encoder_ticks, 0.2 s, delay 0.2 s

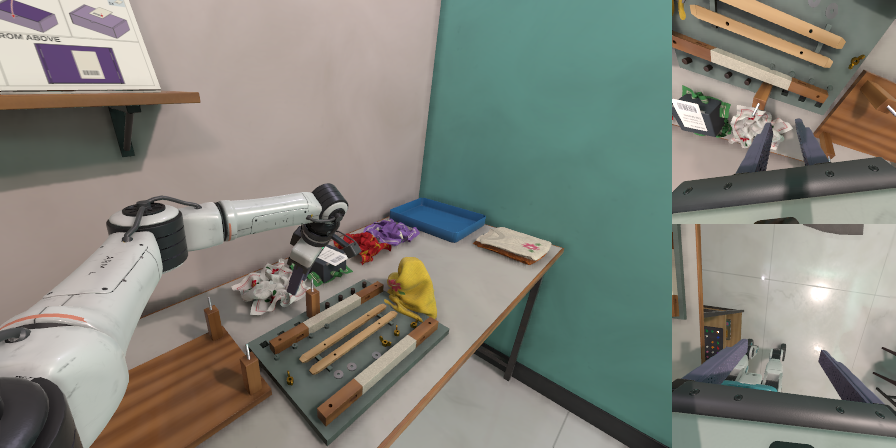R joints 135 32 -106 93 -52 98 -121, 416 -145 416, 0 0 -100, 0 -100 0, 128. L joints 85 67 -89 74 -116 92 -54, 481 610 172, -3 43 -90, -88 -44 -17, 41. Torso joints 390. Base. Head 49 24. Camera 131 69 614, 60 69 -41, 75 -66 0
3581,2412,845,3110,1451,3158,666,128,3019,2807,1039,2889,730,3095,1434,41,390,0,0,2048,2602,2323

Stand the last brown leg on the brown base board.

3581,2412,845,3110,1452,3158,667,128,3015,2685,1009,2758,702,3049,1148,41,390,0,0,2048,2601,2323
